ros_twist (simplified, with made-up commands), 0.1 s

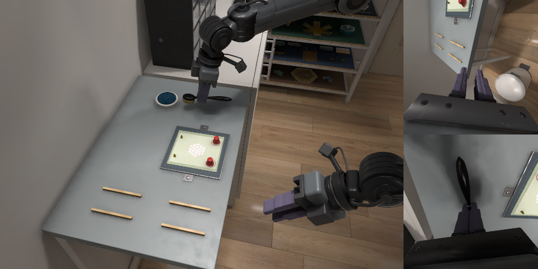R 258 -301 46, 16 -5 -99, 29 96 0, 5. L 259 135 90, 62 -36 -69, -60 35 -72, 20. Base. Camera 498 385 641, -23 -65 -72, -94 33 0

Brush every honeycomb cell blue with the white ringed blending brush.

right_twist: {linear: {x: 0.127, y: -0.126, z: 0.037}, angular: {x: 0.03, y: 0.33, z: 0.09}}
right_gripper: {position: 0.000}
left_twist: {linear: {x: 0.000, y: 0.000, z: 0.000}, angular: {x: 0.00, y: 0.00, z: 0.00}}
left_gripper: {position: 0.020}
cmd_vel: {linear: {x: 0.000, y: 0.000}, angular: {z: 0.00}}
